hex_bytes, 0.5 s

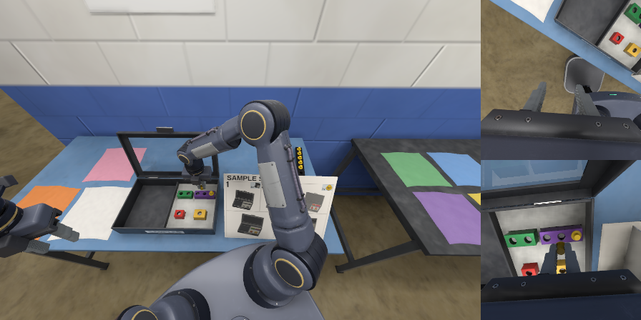R -175 627 391, 0 100 0, 100 0 -2, 12. L -434 416 104, 0 100 0, 91 0 42, 50. Base. Head -24 49. Camera 748, 0 75 66, 100 0 0

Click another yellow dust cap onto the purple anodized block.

80A80B988800800800FF98008008008008008008C8800800800800800
